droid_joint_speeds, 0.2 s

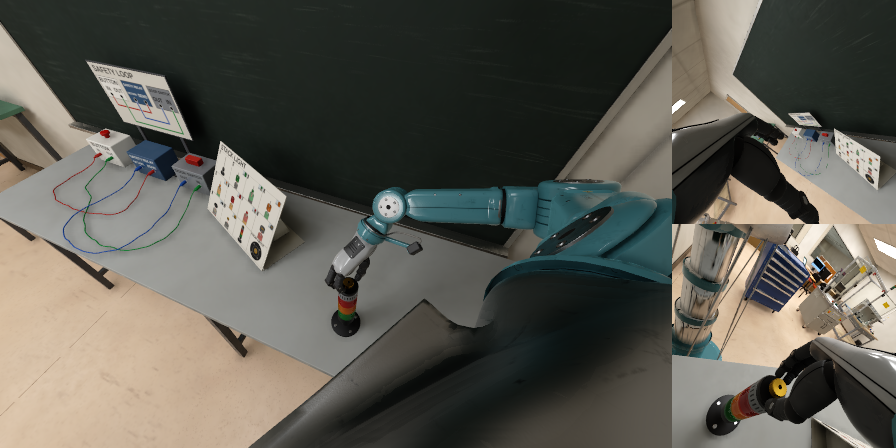R joints 16 64 -43 106 91 -53 -64, 314 -273 248, 0 -1 -100, 14 99 -1, 32, tips 15 23 124, 24 70 125, 6 70 125. L joints 159 -24 -81 11 93 -107 38, 343 -67 979, 21 -1 -98, -98 0 -21, 96, tips 15 12 123, 21 -106 124, 4 -106 125. Torso joints 572. Base. Camera 76 -48 827, 52 -41 -75, -61 -79 0

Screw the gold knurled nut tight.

[0.73, -0.55, -0.28, -0.67, 0.21, -1.53, -1.72, 0.66, 0.000, 0.000, 0.000, 0.000, 0.000, 0.000, 0.000, 0.000, 0.000, 0.00, 0.00, 0.00, 0.00, 0.00, 0.00, 0.00, 0.00, 0.000, 0.000, 0.000, 0.000, 0.000, 0.000, 0.000, 0.000, 0.000, 0.000, 0.000, 0.000, 0.00]
